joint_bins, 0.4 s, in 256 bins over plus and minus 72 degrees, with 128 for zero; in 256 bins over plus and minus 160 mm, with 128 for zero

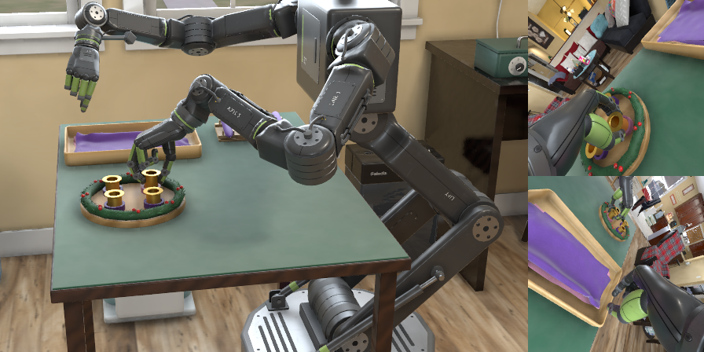R joints 70 28 -48 58 88 -82 -75, 622 -177 100, 25 1 -97, -1 100 0, 5, tips 15 32 124, 16 61 125, 6 44 74, -10 40 66, -22 39 60. L joints 51 51 -58 122 34 -77 50, 488 186 46, 12 6 -99, -98 18 -10, 21, tips 14 -28 124, 24 -64 125, 7 -63 126, -10 -43 56, -22 -42 51. Torso joints 306. Base. Camera 594 1853 720, -19 -91 -38, -98 20 1

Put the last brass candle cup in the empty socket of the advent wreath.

128 128 128 128 128 128 128 14 128 128 128 128 128 128 128 128 128 128 128 128 128 128 128 128 130 131 123 139 133 126 16 129 126 127 128 130 127 128 128 128 128 128 128 128 128 128 128 128 128 128
